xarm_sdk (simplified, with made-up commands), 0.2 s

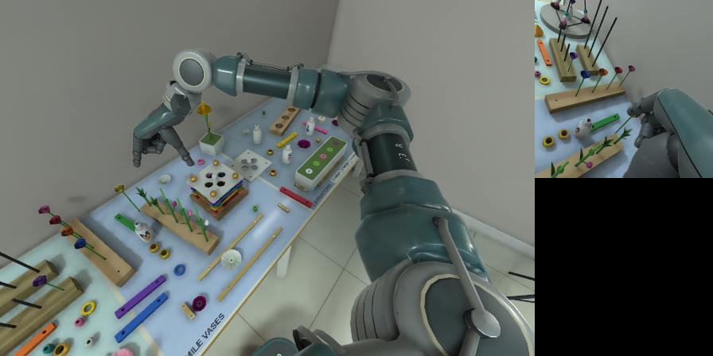R 551 -54 273, -10 14 -99, 48 87 7, 72, tips 15 -12 123, 16 105 124, 6 43 77, -10 40 67, -21 39 61. Base. Head -34 49. Camera 119 -48 629, 54 -37 -75, -56 -83 0
arm.set_servo_cartesian([550.9, -53.9, 273.4, 175.8, -8.8, 151.8])
arm.set_gripper_position(635)
arm.move_thumb(15.1, -12.3, 123.0)
arm.move_index(15.6, 105.3, 123.9)
arm.move_middle(5.9, 43.5, 76.7)
arm.move_ring(-10.0, 40.1, 67.4)
arm.move_little(-21.3, 39.0, 61.3)
base.move(0.0, 0.0, 0.0)
head.move(-34.4, 48.6)

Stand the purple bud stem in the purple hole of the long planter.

arm.set_servo_cartesian([552.3, -40.5, 273.0, 175.8, -8.8, 152.3])
arm.set_gripper_position(553)
arm.move_thumb(15.1, -3.8, 124.0)
arm.move_index(14.6, 96.6, 124.9)
arm.move_middle(5.9, 43.5, 74.6)
arm.move_ring(-10.1, 40.2, 66.8)
arm.move_little(-21.0, 39.0, 60.7)
base.move(-0.1, -0.1, 0.0)
